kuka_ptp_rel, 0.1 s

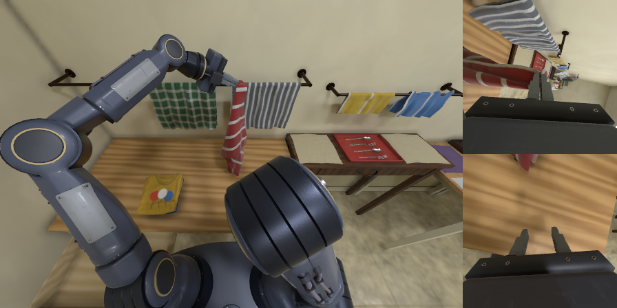R joints -78 48 -59 143 -48 -11 59, 352 -107 961, 47 0 -88, 30 -94 16, 44. L joints 10 34 53 65 -14 51 52, 593 -8 1356, 43 -75 -50, 17 -48 86, 2. Torso joints 586. Base. Head 0 49. Camera 51 1 1597, 66 0 -75, 0 -100 0

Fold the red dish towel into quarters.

R: GRIP(45.0)
L: GRIP(1.1)
